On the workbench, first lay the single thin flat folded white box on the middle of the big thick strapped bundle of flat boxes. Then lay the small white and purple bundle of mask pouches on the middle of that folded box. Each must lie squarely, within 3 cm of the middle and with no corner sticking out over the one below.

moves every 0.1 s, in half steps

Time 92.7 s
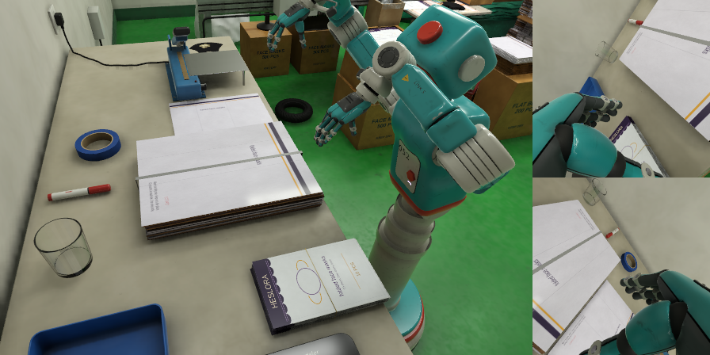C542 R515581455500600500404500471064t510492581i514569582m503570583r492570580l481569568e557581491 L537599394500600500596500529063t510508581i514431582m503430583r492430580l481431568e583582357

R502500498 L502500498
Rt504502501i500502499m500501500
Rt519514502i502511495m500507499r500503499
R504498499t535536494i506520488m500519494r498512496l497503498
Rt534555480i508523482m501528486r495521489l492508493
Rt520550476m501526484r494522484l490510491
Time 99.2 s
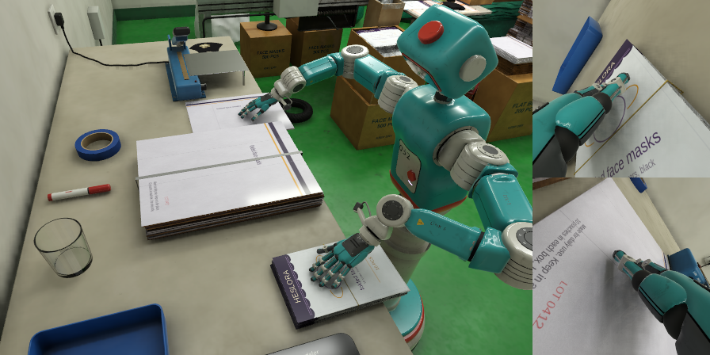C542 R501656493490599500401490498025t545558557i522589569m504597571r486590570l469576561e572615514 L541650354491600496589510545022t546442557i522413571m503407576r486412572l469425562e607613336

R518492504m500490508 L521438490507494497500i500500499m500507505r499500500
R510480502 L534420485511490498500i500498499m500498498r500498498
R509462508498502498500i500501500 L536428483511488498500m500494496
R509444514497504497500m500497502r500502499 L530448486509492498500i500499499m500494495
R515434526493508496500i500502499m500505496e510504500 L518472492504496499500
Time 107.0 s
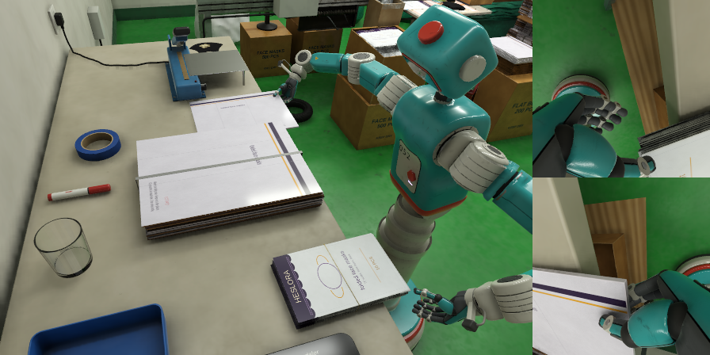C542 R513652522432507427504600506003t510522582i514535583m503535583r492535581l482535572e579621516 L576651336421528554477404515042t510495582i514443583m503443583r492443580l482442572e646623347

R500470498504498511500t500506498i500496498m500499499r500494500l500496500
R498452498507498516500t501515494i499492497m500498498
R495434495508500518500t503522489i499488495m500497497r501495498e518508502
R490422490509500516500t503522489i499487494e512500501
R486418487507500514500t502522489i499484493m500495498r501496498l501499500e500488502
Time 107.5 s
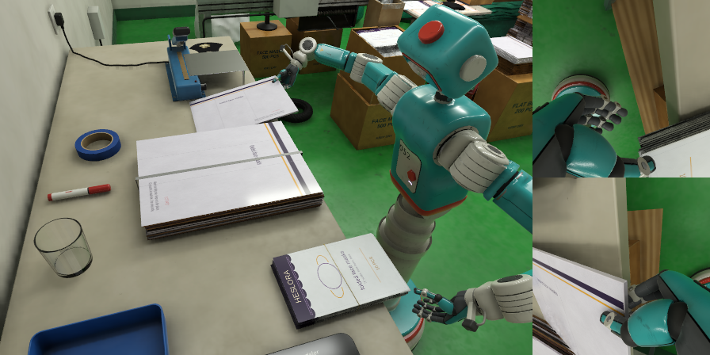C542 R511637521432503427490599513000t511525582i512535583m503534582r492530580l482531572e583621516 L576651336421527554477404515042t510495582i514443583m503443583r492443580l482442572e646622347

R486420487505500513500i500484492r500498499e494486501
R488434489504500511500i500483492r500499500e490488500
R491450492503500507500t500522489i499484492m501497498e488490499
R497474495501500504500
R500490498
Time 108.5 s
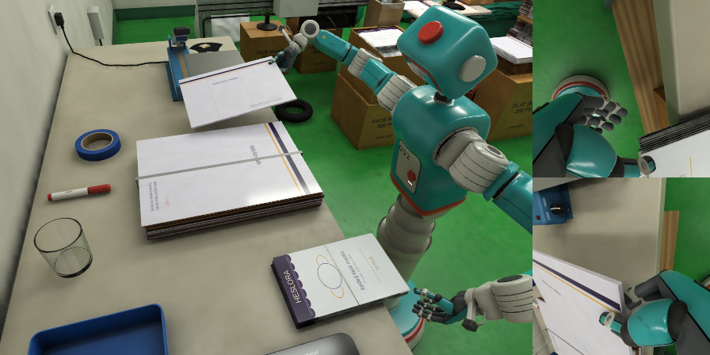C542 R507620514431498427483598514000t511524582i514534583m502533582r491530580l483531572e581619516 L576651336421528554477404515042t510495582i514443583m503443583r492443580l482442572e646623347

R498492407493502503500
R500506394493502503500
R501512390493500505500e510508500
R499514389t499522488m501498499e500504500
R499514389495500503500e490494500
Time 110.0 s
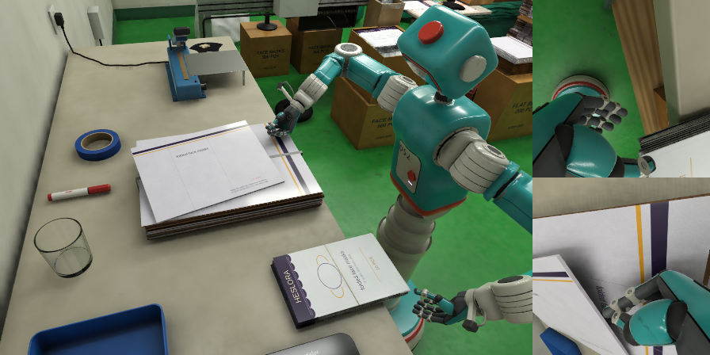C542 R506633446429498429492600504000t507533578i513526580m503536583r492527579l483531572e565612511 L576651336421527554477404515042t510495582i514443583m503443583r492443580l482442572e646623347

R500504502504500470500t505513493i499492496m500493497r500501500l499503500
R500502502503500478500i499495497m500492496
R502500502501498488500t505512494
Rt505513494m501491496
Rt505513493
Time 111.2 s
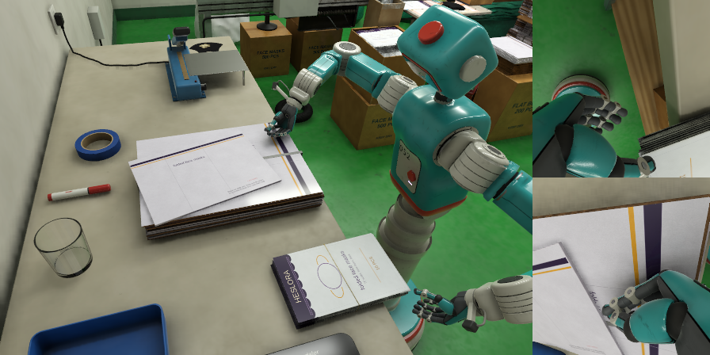C542 R506634447430508429506600506000t508531580i515529582m502535583r492532580l481534572e563611510 L576651336421527554477404515042t510495582i514443583m503443583r492443580l482442572e646623347

hold
R502498500505502497500t501499500i500501501m500497499r500501500l500501500 L492500509503502505500
R504498501510500492500t501492501i501507502m500504499r500508501l499506501 L484500517506506510500
R504496501516500485500t501485502i501515502m500511500r500512501l500513500 L472500527509512514500
R504496499518500481500t501483502i501518502m501511499r500513500l501515500 L464502533513514517500t500493500i500506500m500506500r500506500l500505500
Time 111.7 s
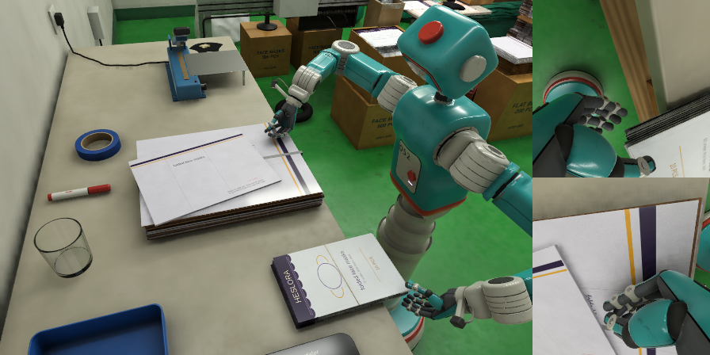C542 R506634447431520431514598514006t508523581i515537584m502541583r492540581l481542573e561610508 L571651340422518560486402511041t510495582i514443583m503443583r492443580l482442572e644623346

R504496499518500481500i501516501m500510500r500508499l501511499e478472479 L464502533515514517500t500487500i500512500m500512500r500512500l500512500
R504498499519500480500t501494500i499508499r500506499 L471500529511512515500i500512500m500512500r500512500
R504496501521500480500m500503500 L484500517506508510500t500489500i500512500m500512500r500512500l500510500
R504498499521500480500t501497500i498502499m500503500r500505500l500503500 L494500507t500499500i500502500m500500499r500504500l500505500
R504496499518500481500t501488501i499512500m500512500r500513500l500510500 Lt501492498i500504499m500500499
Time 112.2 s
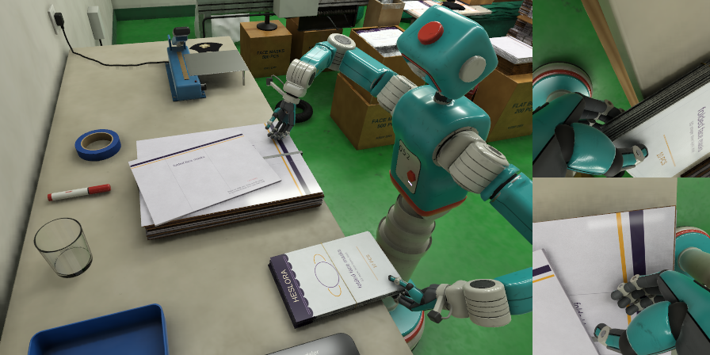C542 R507634446437545436531589532026t510513582i514549583m503549583r492549580l482551572e556603503 L566651345426507567495400505020t510485583i514455583m503454583r491455581l482456572e640623343

R504496499518500481500 L502496502t502482493i500507497m500501498r501503499
R505498497516500483500t500491500 Lt502479491i499510496m500505498r501504499
R505498497516500483500l500503499 Lt502482493i499511496r501505498
R506498499516500485500 Lt502481493i499515496m500509498r500506498l500503500
R506498499516500485500
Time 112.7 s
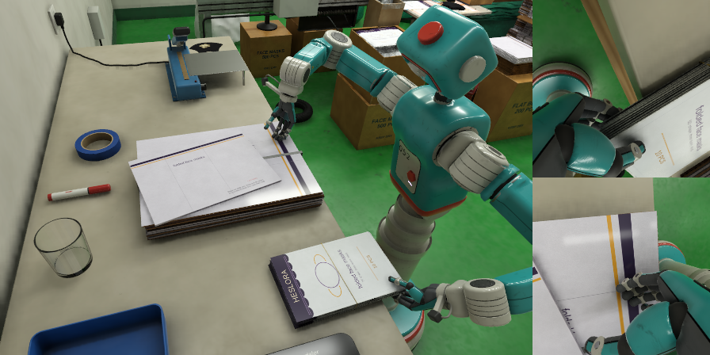C542 R508634446445563445544578545047t510502582i514560583m502560583r492560580l482560572e551599497 L566651345426507567495400505017t510482581i513455583m502454582r492454580l482458572e640623343

R505498497516500485500 L502496502t502480492i500514496m501508498r500505499
R505498497516500485500 L502490502500500502500m501507498
R508496500513498486500 L502474502498500508500
R514496503511492488500 L500456502495502513500
R525492509508482493500 L495440503493502513500
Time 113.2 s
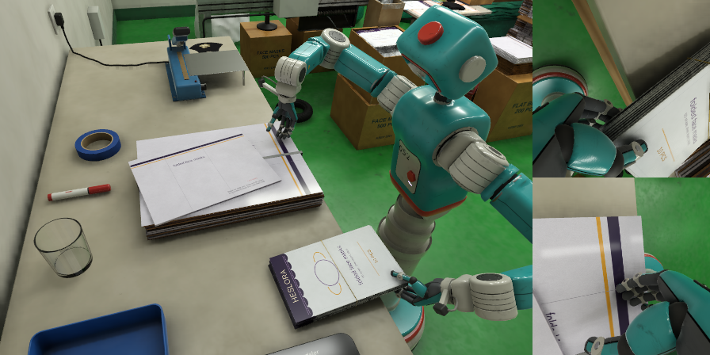C542 R510633445456576452551565556048t510502582i514560583m502560583r492560580l482560572e548596492 L565644345426504567501400508016t513482582i513455583m503456582r492457580l482460572e641623344

R534486522502476498500 L487428503493500513500e489498494
R532474550495476503500 L483420504495500513500t497479491m500505498e484498490
R526466577490480506500 L481420504496500511500
R522460595488486508500 L483434504498500510500t492479491i501515495m500503499r500502500
R521458601486488507500 L487452503498500508500
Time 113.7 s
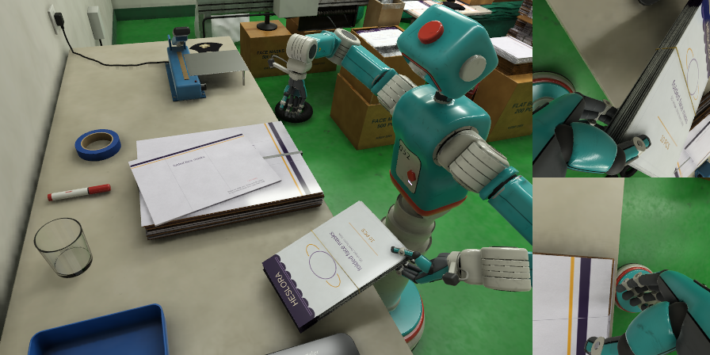C542 R518625463463570440537571560048t510502582i514560583m502560583r492560580l482560572e558600505 L560626346426501567510401512016t516481582i513453583m502457582r492460580l482460572e638621342

R521458603486488509500 L493474503t490480491
R520460598488488510500 L500490502
R516466579490490506500 Lt489480491i500515496r500502500
R510476557493494505500
R506488530495496503500
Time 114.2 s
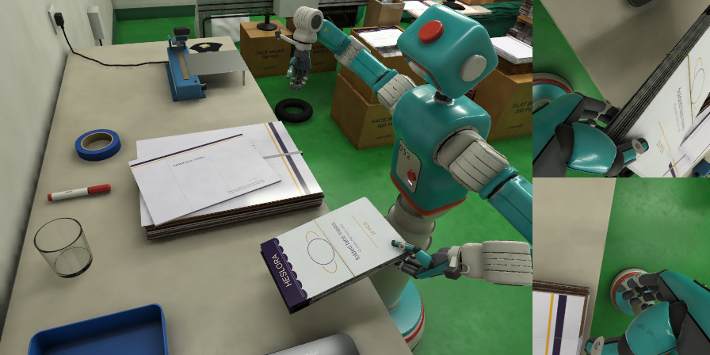C542 R521616483464562430528579555048t510502582i514560583m502560583r492560580l482560572e569608512 L560624346426501567510401512016t513482582i513453583m502456582r491460580l482460572e637620341

R504496509 Lt490480491i501516495r501503499
hold
R502498500
hold
Rt507505501i501506499m500503500
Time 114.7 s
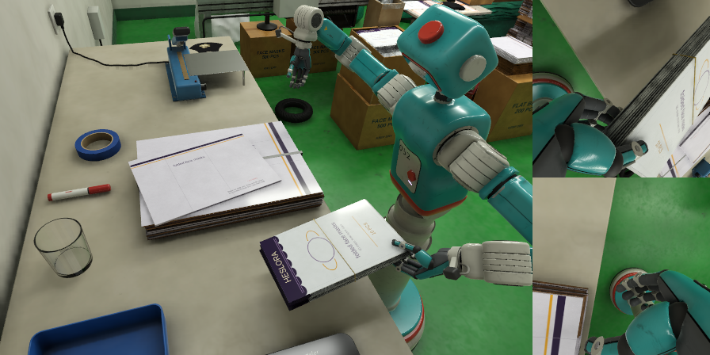C542 R521616483465562430527579555048t510502582i514560583m502560583r492560580l482560572e569608513 L560624346426501567510401512017t512483582i514454583m502456582r492460580l482460572e637620341

Rt527520498i504520494m500515500r499507500l499503499 Li500514496
Rt536538487i507530485m501531493r497521496l495509496
Rt529548476i507529481m501536486r495530489l491514491
Rm501528484r494527485l489516487
Rt500522486i503509490m501515487r496518486l490513486
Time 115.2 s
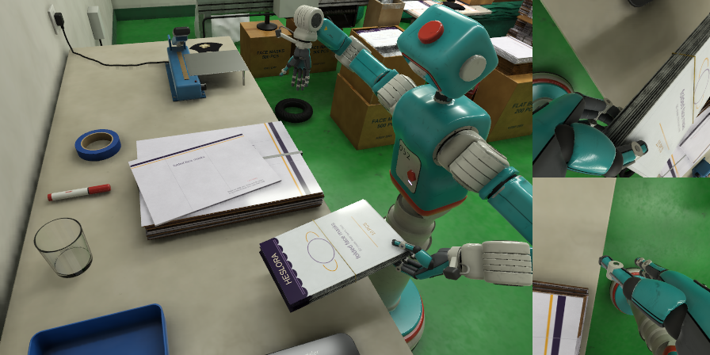C542 R521616483465562430527579555037t549551562i522594564m503600569r486591569l472574563e569608513 L560624346426501567510401512017t512482582i514454583m502456582r492460580l482460572e637620341

Rt498509494m501506493r498509490
Rt497505497
R500500498502500500500i500497503m500498502r500496504l500499501
R490500490508494500500i499493507m500494506r501491509l501496504
R478500477518484500500i499494506r501491509
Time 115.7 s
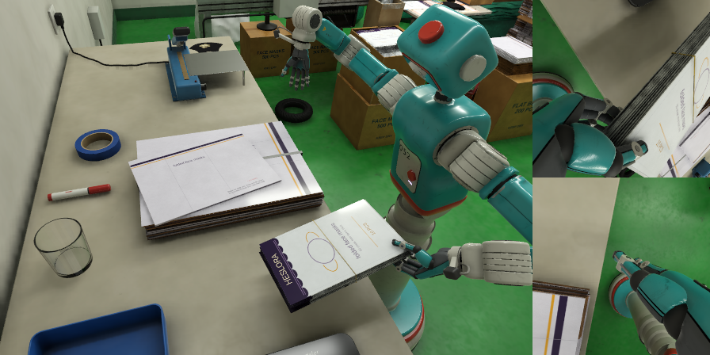C542 R520616482467565431526576559026t545558558i522590569m504597573r486591569l469576561e568607512 L560624346426501567510401512017t512482582i514454583m502456582r492460580l482460572e637620341

R465500462531474500500i499496503m500496504r501495504l501496503
R456502448539466500500m500500499r500499501l500500499
R449502442541462501500i501504496m500504496r500497502l499503496
R447504442543462501500t499501499i501503497m500502498r500495504l499503497e441450430
R449506442543464501500t497502499i500500499m500499500r501493505l500501499
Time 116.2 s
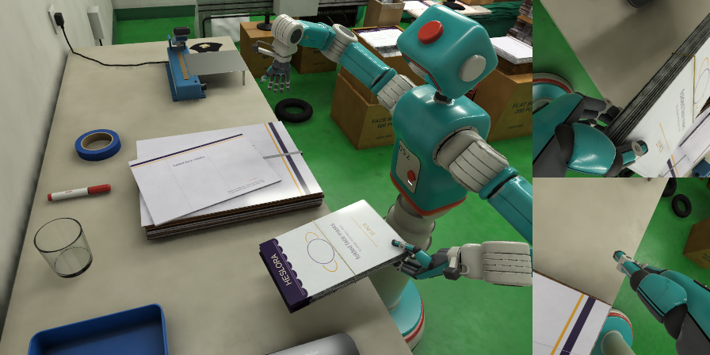C542 R507618468486586452501549587024t545558557i522588571m504595574r486585574l469574562e554596499 L560624346426501567510401512017t512482582i514454583m502456582r492460580l482460572e637620341

R452508440542464503500t497503499r501492505
R452516440540464503500t496503499r501493504
R449522442538466502500t497502499i500501499m500500499r501493503l500501499
R449530442536468502500t499501499i500501499m500500499r501493503 Lt492478490m501503500r500504498
R451536442536468502500t499500499r501493503
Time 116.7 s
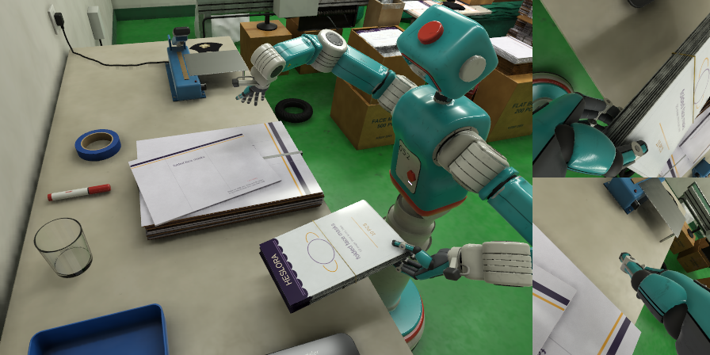C542 R493624452495598483471515595016t540561556i521585574m504590578r488574579l470573564e543591477 L560624345426501567510401512017t511482582i514454583m503456582r492460580l482460572e637620341

R451540442534468501500t499500500m500501499r501493502
R453540445533470501500i500501499m500501499r501494502
R463534455529476500500r501494501
R476524470520484502500t500501500m500501498r501494501l500501499
R490512488510492502500i500501498m500501498r500494501
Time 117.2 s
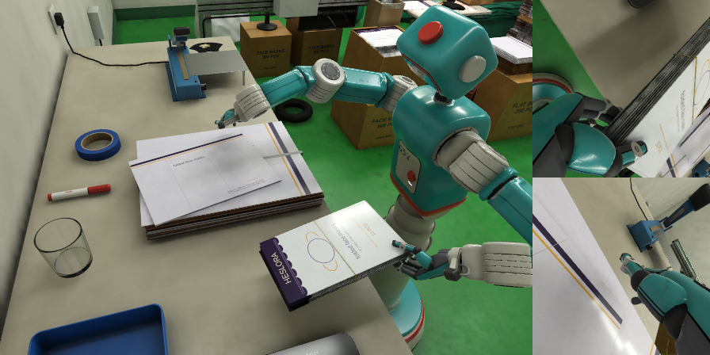C542 R483633440496600508451491587014t540562556i521583575m504588580r489564582l470573564e539600452 L560624345426501567510401512017t511482582i514454583m503456583r492459580l482460572e637621341

Rr500494501
Rt506496501m500503497r497520493l499501498
Ri501503497m500503497
Rm500503497
Rt502498501r499510494
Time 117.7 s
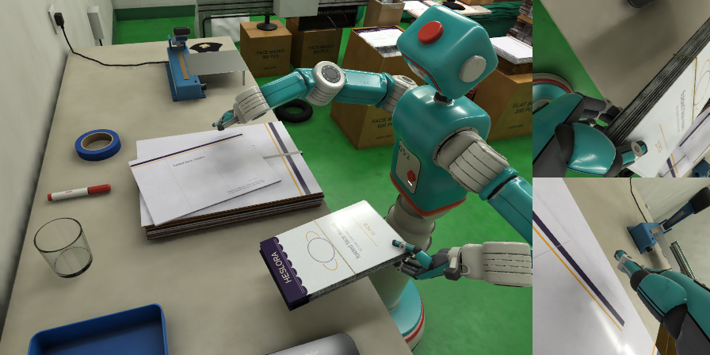C542 R482633440496600508451491587018t545558557i521584574m504588580r486582576l470572564e539601451 L560624345426501567510401512017t511482582i514454583m503456583r492459580l482460572e637621341

R501504504i500502498
R495512505503498503500i500502498
R489522506509500506500
R489526506509500506500
R497518505505500503500
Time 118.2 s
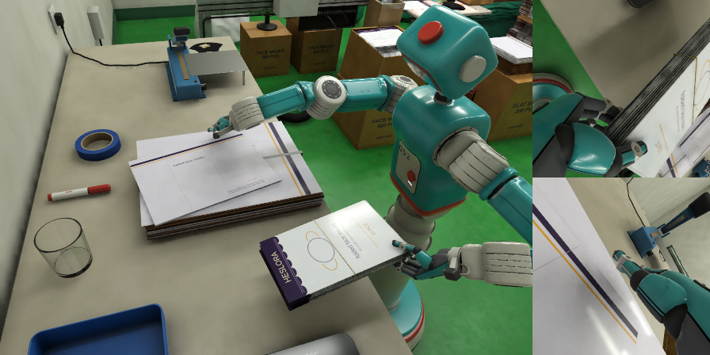C542 R479638440492599513451485586019t545558557i521584574m504588580r486587573l470573564e540607444 L560624345426501567510401512017t511482582i514454583m503456583r492459580l482460572e637621341

hold
hold
hold
hold
hold
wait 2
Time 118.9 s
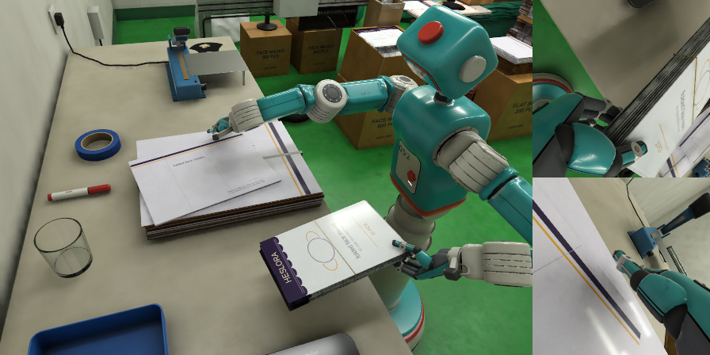C542 R479638441492599514451484586019t545558557i521584574m504588580r486587573l470573564e540608443 L560624345426501567510401512017t511482582i514454583m503456583r492459580l482460572e637621341

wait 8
Li500513497m500504499r501504498
hold
hold
hold
hold
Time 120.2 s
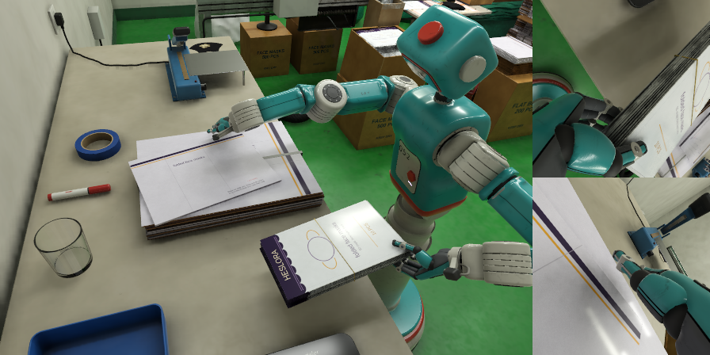C542 R479638441492599513451484586019t545558557i521584574m504588580r486587573l470573564e540608443 L560624345426501567510401512017t511482582i514454583m503456583r492459579l482460572e637621341

Lr501503499
hold
hold
hold
hold
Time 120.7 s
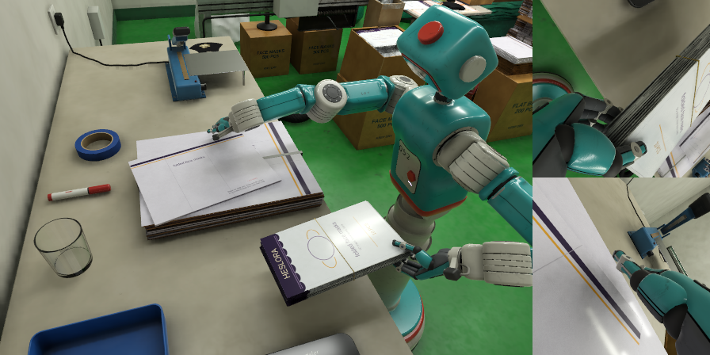C542 R479638441492599513451484586019t545558557i521584574m504588580r486587573l470573564e540608443 L560624345426501567510401512017t510482582i514454583m503456583r493458579l482460572e637621341

hold
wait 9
Lm501505498r500502499
hold
hold
hold
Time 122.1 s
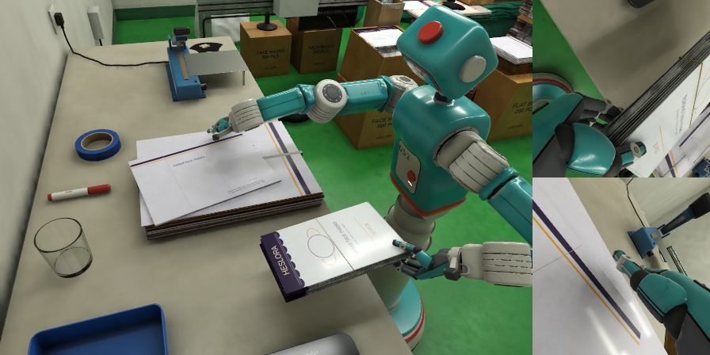C542 R479638441492599513451484586019t545558557i521584574m504588580r486587573l470573564e540608443 L560624345426501567510401512017t510482582i514454583m503455582r492458579l482460572e637621341

hold
hold
hold
hold
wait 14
Lr500502500
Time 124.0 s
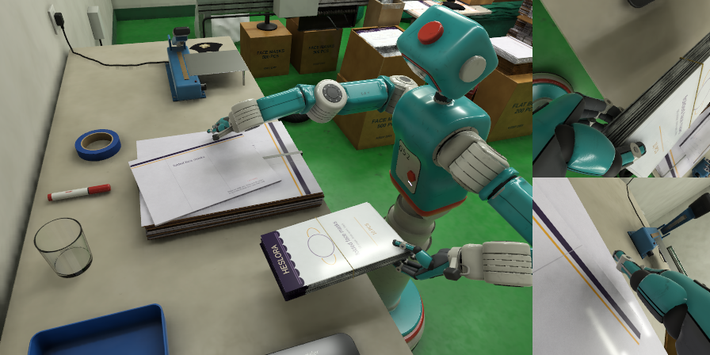C542 R479638441492599513451484586019t545558557i521584574m504588580r486587573l470573564e540608443 L560624345426501567510401512017t510482582i514454583m503455582r492457579l482460572e637621341

hold
hold
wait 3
Lt496479491
hold
hold
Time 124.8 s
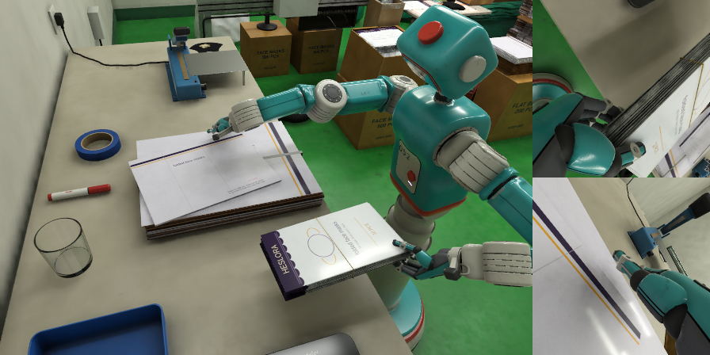C542 R479638441492599513451484586019t545558557i521584574m504588580r486587573l470573564e540608443 L560624345426501567510401512017t509482582i514454583m503455582r492457579l482460572e637621341

hold
hold
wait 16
Lt497479491i500514496m500505499
hold
hold
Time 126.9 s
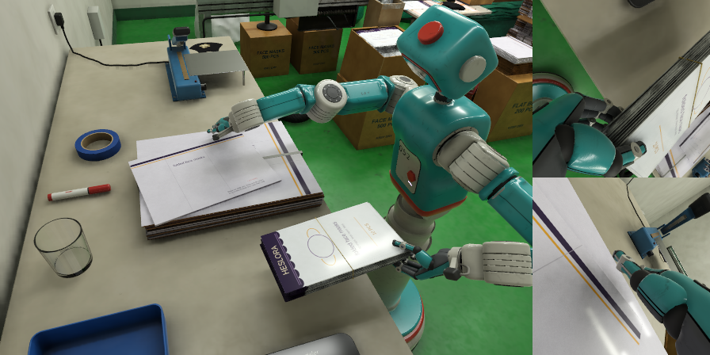C542 R479638441492599513451484586019t545558557i521584574m504588580r486587573l470573564e540608443 L560624345426501567510401512017t511482582i514454583m503455582r492457579l482460572e637621341

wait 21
Lt495479490
hold
hold
hold
hold
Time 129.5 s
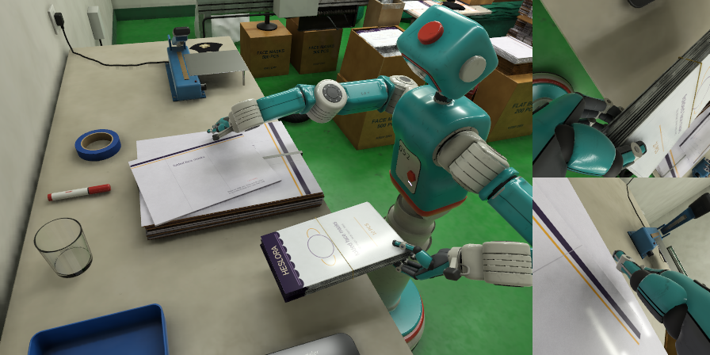C542 R479638441492599513451484586019t545558557i521584574m504588580r486587573l470573564e540608443 L560624345426501567510401512017t510482582i514454583m503455582r492458579l482460572e637621341

hold
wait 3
R509500506497498503500
R523500509491494504500
R538504512487490505500
R545508512484488507500
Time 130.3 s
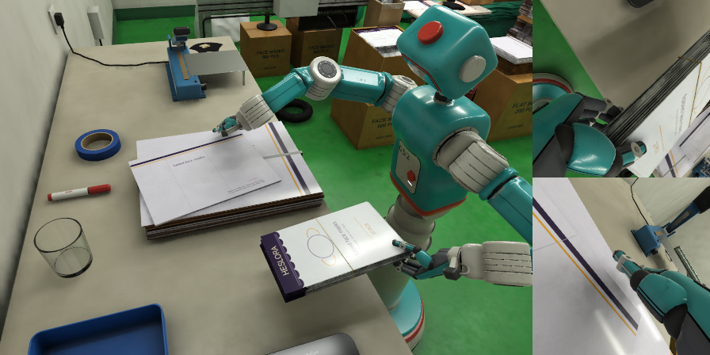C542 R483639442488599506448488584019t545558557i521584574m504588580r486587573l470573564e538601457 L560624346426501567510401512017t510482582i514454583m503455582r492458579l482460572e637621341

R534512503489492506500
R520512494
R519508488498502500500
R526504485498506500500
R532500484500508500500
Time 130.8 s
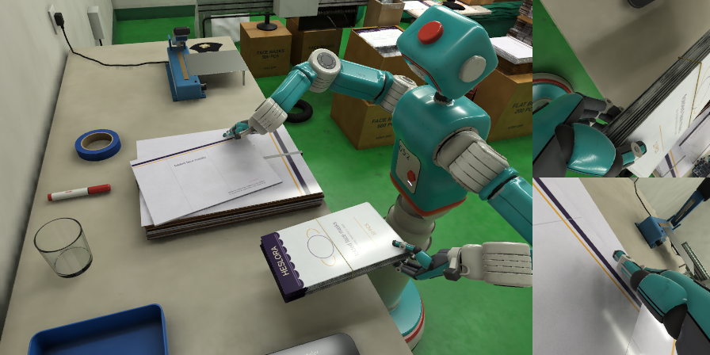C542 R489641439486599502448491585019t545558557i521584574m504589579r486587573l470573564e538599463 L560624345426501567510401512017t510482582i514454583m503455582r492458579l482460572e637621341

R536500483500510500500m500504496
R537500481500512500500m500503497
R535500481500510500500m500504496
R535500481500510500500m499503497
R533500481498512498500
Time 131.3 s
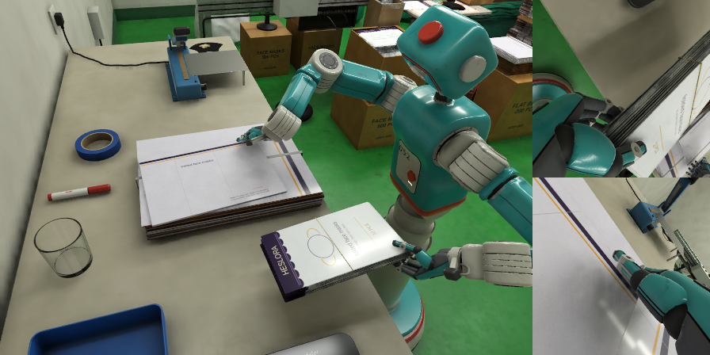C542 R498641434486599504457491590020t545558557i521584574m504591578r486587573l470573564e539597460 L560624345426501567510401512017t510482582i514454583m503455582r492458579l482460572e637621341

R528500484500510500500m499502497
R521500490500506500500m500501498l500501499
R513498497m500501498
Ri500502498m500501497
Rm500501496
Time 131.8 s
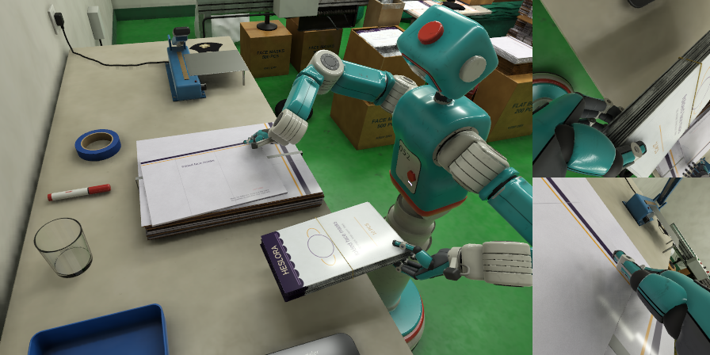C542 R502641431487599504460491591021t545558557i521584574m504592577r486587573l470573564e539597458 L560624345426501567510401512017t510482582i515454583m503455582r492458579l482460572e637621341

R502500502m500502497
Rm500501500
Ri501505495m500504499r500503497l499503497
R500492502500492500500m500502499l499503497
R496484501500482500500
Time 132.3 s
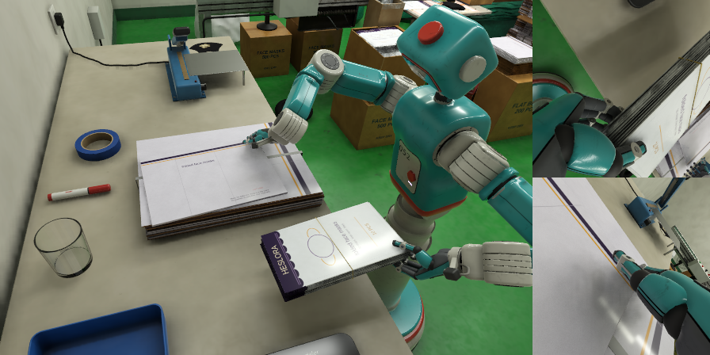C542 R501640431487599504457491590024t545558557i521587572m504595574r486589570l469574563e539597459 L560624345426501567510401512017t510482582i515454583m503455582r492458579l482460572e637621341

R492476500502466498500
R486470499505452497500
R484480497505444497500e506484520
R484496497502444498500e504492521
R484504497502444498500
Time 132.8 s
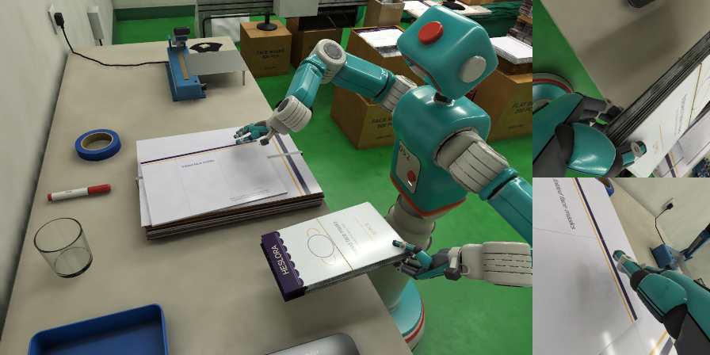C542 R497636430488599501422490561024t545558557i521587572m504595573r486590570l469574563e540593464 L560624345426501567510401512017t510482582i515454583m503455582r492458579l482460572e637621341

R482506496505442497500
R482506496505442497500
R484508499505444497500
R484508499504444499500
R484508497502444498500
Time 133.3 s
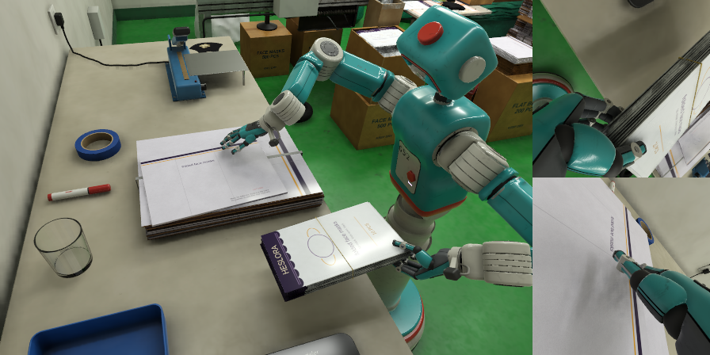C542 R492638428490599500402490518024t545558557i521587572m504595573r486590570l469574563e540595472 L560624346426501567510401512017t510482582i515454583m503455582r492458579l482460572e637621341

R488506497502454498500
R492504500502468498500
R496516501502482498500
R500532502
R502526502
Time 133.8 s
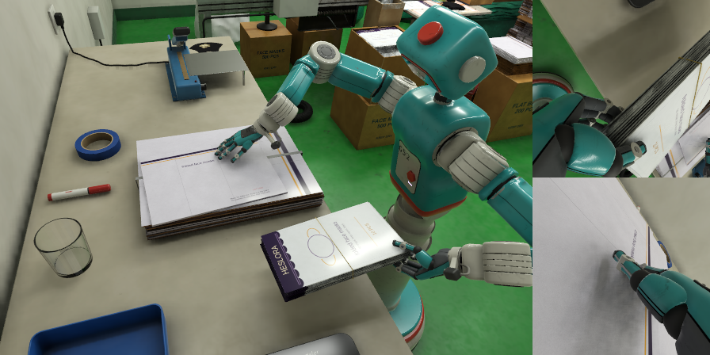C542 R490643427491600500401491491025t545558557i521588571m504597572r486590570l469574563e540598475 L560624345426501567510401512017t510482582i514454583m503455582r492458579l482460572e637621341

R503512503i500504496
R503506505
R507504508498502498500m500497503
R512502513498504498500i501501498m500496504r500499501
R514502519500506498500i500501498m499495505
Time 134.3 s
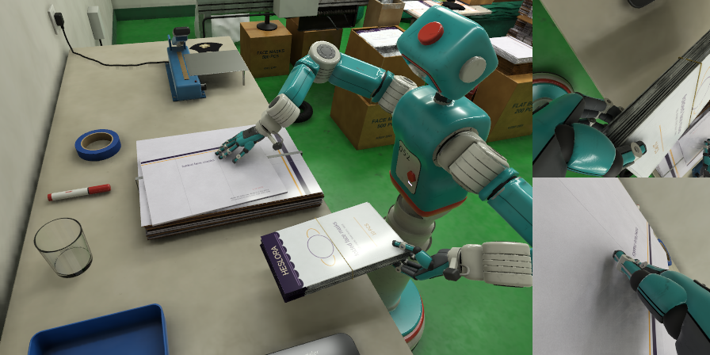C542 R491643429490600499401490492027t545558557i522590569m505599570r486591569l469575562e540599476 L560624345426501567510401512017t510482582i515454583m503455582r492458579l482460572e636621341

R521502525500508498500i500501498m498494506r499498502
R526502530500508498500i499501497m498493506
R528502531498508498500i500501497m497492507
R526502530498508498500i500502496r500498503
R521502525500508498500i500501497m497491507
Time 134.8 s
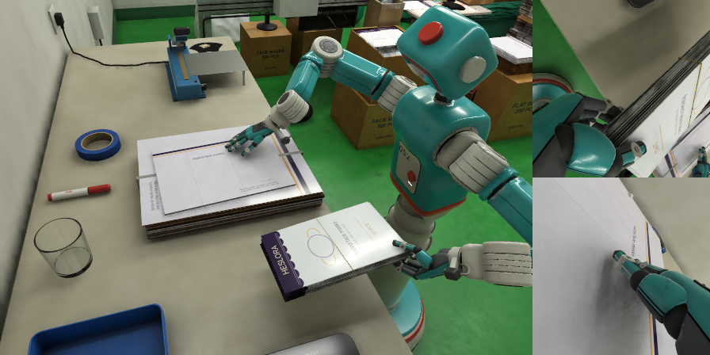C542 R497643435490600500401490498027t545558557i522591568m505598571r486591569l469575562e542598483 L560624346426501567510401512017t510482582i515454583m503455582r492458579l482460572e637621341

R516502520i499500500
R512496513i500499501m496490507r499497502
R507488508m496490507
R503474505
R503460503498502498500i500500499r500501499e505478495
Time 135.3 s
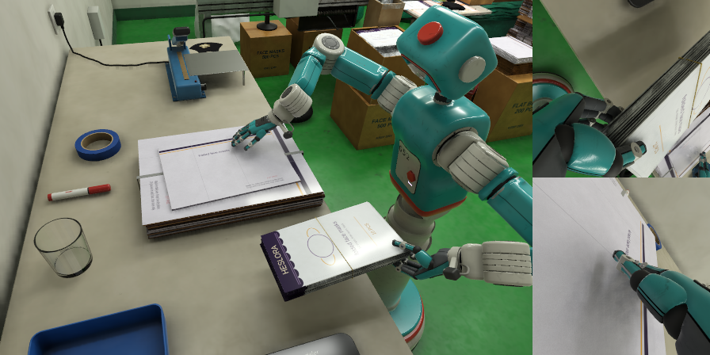C542 R498640437491600500400491500021t545558557i522589570m501589578r485588572l469575562e544597485 L560624346426501567510401512017t510482582i515454583m503455582r492458579l482460572e637621341

R503460503m501503499
R502470502m502507496r501502499
R502484502
Rm501503497
hold
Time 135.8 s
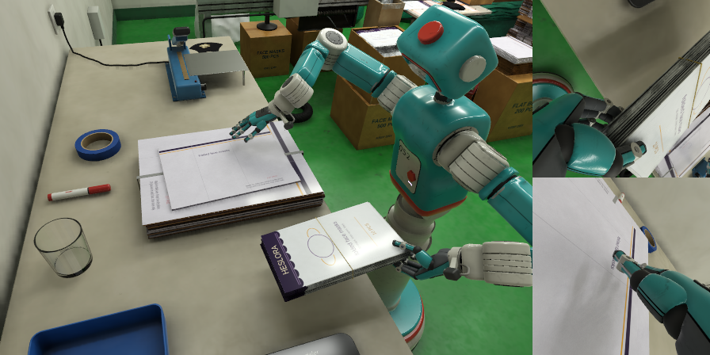C542 R498634437491600500400491500024t545558557i521588571m503595574r486590570l469575562e545594485 L560624345426501567510401512017t510482582i515454583m503455582r492458579l482460572e637621341

hold
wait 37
Lt494479491r501501500
hold
hold
hold
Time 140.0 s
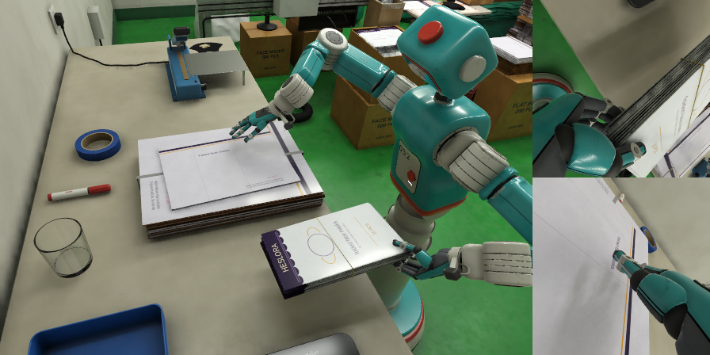C542 R498634437491600500400491500024t545558557i521588571m503595573r486590570l469575562e545594485 L560624345426501567510401512018t510482582i515454583m503455582r493457580l482460572e637621341

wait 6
Lt496479491
hold
hold
hold
hold
Lt497479491r499502500
hold
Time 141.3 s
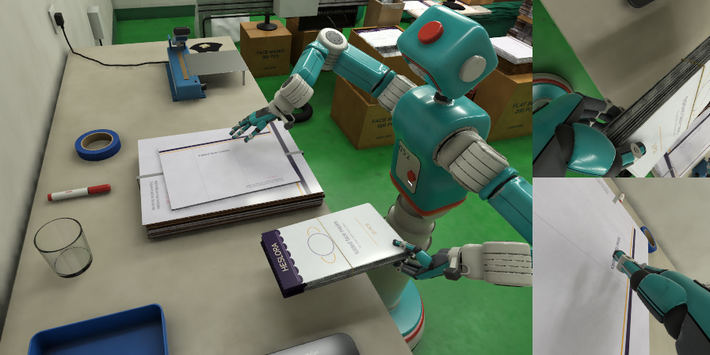C542 R498634437491600500400491500024t545558557i521588571m503595573r486590570l469575562e545594485 L560624345426501567510401512018t510482582i515454583m503455582r493457580l482460572e637621341

hold
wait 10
Lt498479491m499506498r501503500
hold
hold
hold
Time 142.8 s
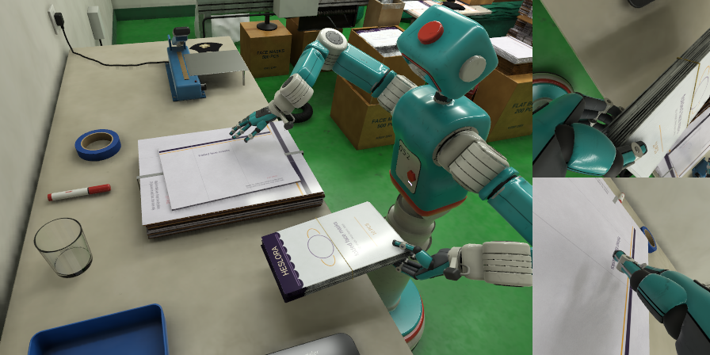C542 R498634437491600500400491500024t545558557i521588571m503595573r486590570l469575562e545594485 L560624345426501567510401512017t511482582i515454583m502456582r493458580l482460572e637621341

hold
Lm501504499r500503499
hold
hold
hold
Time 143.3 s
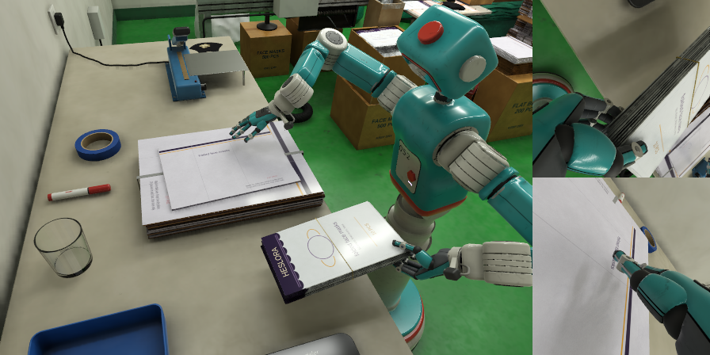C542 R498634437491600500400491500024t545558557i521588571m503595573r486590570l469575562e545594485 L560624345426501567510401512017t511482582i515454583m503456582r493458580l482460572e637621341

hold
hold
hold
hold
Lt495478491
hold
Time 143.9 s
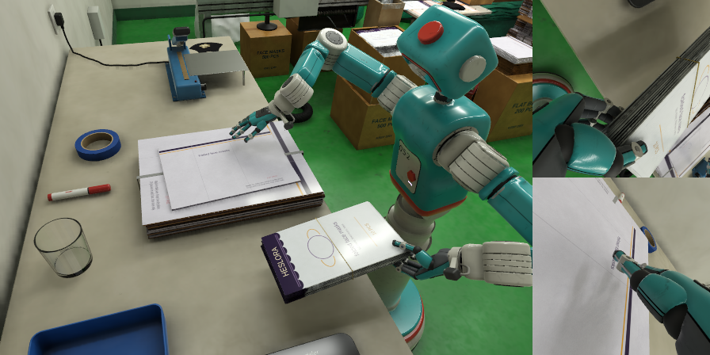C542 R498634437491600500400491500024t545558557i521588571m503595573r486590570l469575562e545594485 L560624345426501567510401512017t511482582i515454583m503456582r493458580l482460572e637621341

hold
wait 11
Le500488498
Le504480499
Lt494479490e504476499
Re499498496 Le502474498
